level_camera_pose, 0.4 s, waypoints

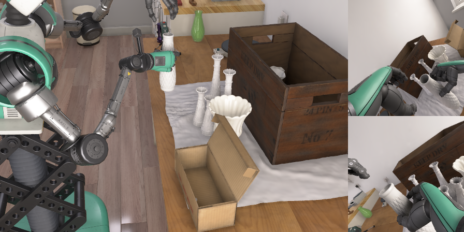R -25 599 1335, 11 30 95, 99 0 -11, 25, tips 16 19 124, 14 74 125, 6 45 63, -10 42 56, -22 42 51. L -43 478 1399, 29 96 -2, -89 27 37, 63, tips 15 -8 124, 21 -85 126, 4 -86 125, -12 -86 122, -28 -88 109. Camera 858, 0 55 83, 100 0 0
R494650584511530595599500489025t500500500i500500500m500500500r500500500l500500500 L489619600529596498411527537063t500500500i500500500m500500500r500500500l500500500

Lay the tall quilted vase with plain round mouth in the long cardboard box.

R496649566505553584600498496010t503542484i508454479 L485619620529596498411527537063t499501500i500499500l501500500
